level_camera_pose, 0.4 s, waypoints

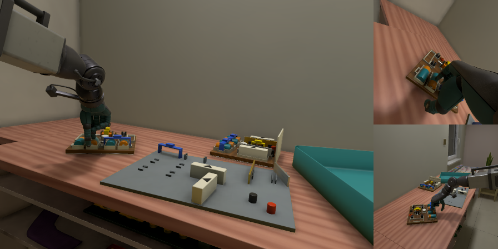R -280 191 705, -1 100 3, -18 -3 98, 33, tips 15 12 122, 15 83 123, 6 37 86, -9 32 78, -18 32 70. Base. Camera 244, 1 18 98, 100 -6 0
R430548426499600503482497598033t500500500i500500500m500500500r500500500l500500500 B500500500

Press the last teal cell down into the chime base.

R430549426500600500482500598033l500500501
